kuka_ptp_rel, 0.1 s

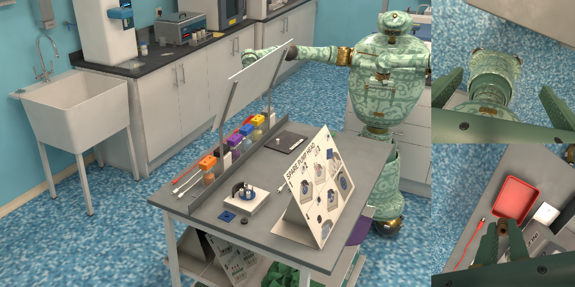R joints 120 61 -110 40 -122 117 -99, 508 -639 173, 0 0 -100, -60 80 -1, 15. L joints 124 12 -96 115 -98 96 -109, 348 -6 170, 0 0 -100, 0 -100 0, 110. Torso joints 270. Base. Camera 2384 89 1030, -78 -39 -49, -43 90 -4

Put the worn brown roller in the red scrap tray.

R: PTP_REL {A1 0.07, A2 0.12, A3 0.00, A4 0.17, A5 -0.04, A6 0.01, A7 0.05}
R: GRIP(10.1)
L: PTP_REL {A1 0.03, A2 -0.03, A3 0.04, A4 0.05, A5 0.00, A6 0.01, A7 0.09}
SET_base({forward 6.8, left 13.5, turn_left -0.94})
